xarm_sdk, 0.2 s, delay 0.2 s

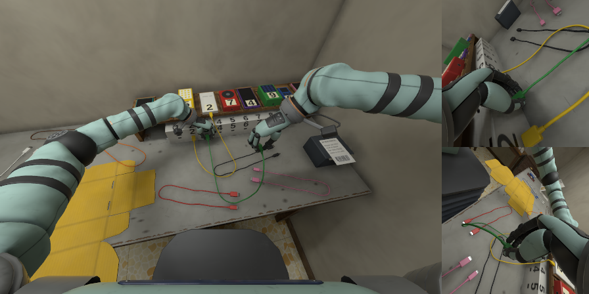R 373 -116 193, 0 0 -100, -11 99 0, 8, tips 14 28 105, 21 48 105, 6 48 105. L 539 63 39, -1 0 -100, -20 98 1, 11, tips 14 -34 104, 20 -57 105, 5 -57 105. Base. Head 0 48. Camera 122 -1 537, 59 0 -81, 0 -100 0
right.set_servo_cartesian([372.7, -116.2, 192.7, 179.8, 0.0, -173.8])
right.set_gripper_position(82)
right.move_thumb(13.9, 27.6, 104.8)
right.move_index(20.5, 48.0, 105.2)
right.move_middle(5.7, 48.0, 105.2)
left.set_servo_cartesian([538.7, 63.4, 38.9, 179.7, -0.6, -168.6])
left.set_gripper_position(119)
left.move_thumb(14.1, -33.5, 103.7)
left.move_index(19.7, -57.4, 105.2)
left.move_middle(5.4, -57.4, 104.8)
base.move(0.0, 0.0, 0.0)
head.move(-0.1, 48.1)

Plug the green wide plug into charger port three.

right.set_servo_cartesian([373.0, -116.1, 192.6, 179.8, -0.1, -173.8])
right.set_gripper_position(0)
right.move_thumb(15.5, 45.6, 98.6)
right.move_index(18.4, 38.6, 102.1)
right.move_middle(4.6, 40.1, 101.3)
left.set_servo_cartesian([544.8, 66.2, 39.5, 179.7, -0.6, -169.1])
left.set_gripper_position(0)
left.move_thumb(17.2, -67.2, 82.7)
left.move_index(17.7, -36.9, 97.8)
left.move_middle(4.4, -39.9, 96.8)
base.move(0.2, 0.0, 0.0)
